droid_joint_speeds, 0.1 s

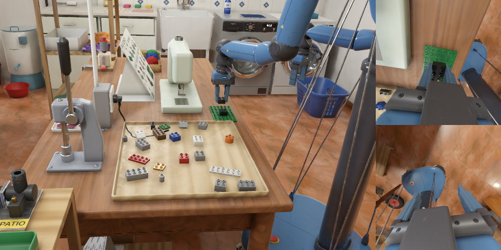R joints 2 -29 121 0 -91 -2, 253 -222 881, 0 0 -100, 0 -100 0, 94. L joints -17 7 77 0 -84 -27, 451 99 819, 0 0 -100, -69 -72 0, 31. Torso joints 805. Base. Camera -331 1268 1353, 58 -69 -43, -76 -65 4

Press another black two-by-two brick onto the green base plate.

[0.01, 0.00, 0.00, 0.00, 0.00, -0.01, 0.00, -0.02, 0.00, -0.03, 0.00, 0.02, 0.02, 0.79, 0.000, 0.000, 0.000, 0.00]
